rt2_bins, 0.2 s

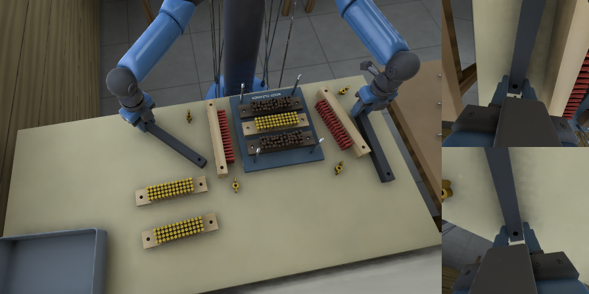R 311 -422 23, 0 0 -100, 70 -71 0, 34. L 392 296 24, 0 0 -100, 0 -100 0, 31. Base. Camera 757 -234 789, -38 5 -92, 17 99 -1

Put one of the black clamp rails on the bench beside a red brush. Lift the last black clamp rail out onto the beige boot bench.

0 128 128 128 128 128 128 103 128 128 128 128 128 128 108 128 128 128
